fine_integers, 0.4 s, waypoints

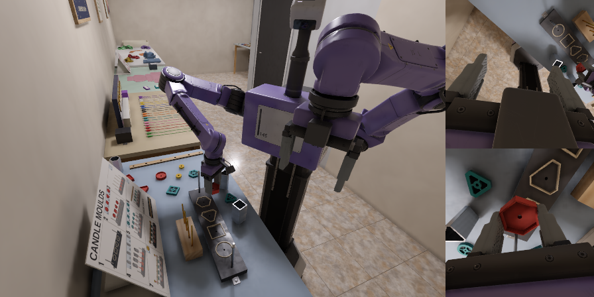R 348 -150 122, 0 0 -100, 100 7 0, 50. L 507 214 468, 0 0 -100, 0 -100 0, 94. Base. Camera 876 275 718, -69 -50 -52, -60 80 3
34833,-14983,12211,-21358,-23014,34,5046,50689,21409,46809,-31403,4,28,9400,0,0,0

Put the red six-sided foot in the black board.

34749,-14936,12264,-21369,-23027,34,4452,50544,21493,46857,-31413,0,-7,9400,2414,-87,-732
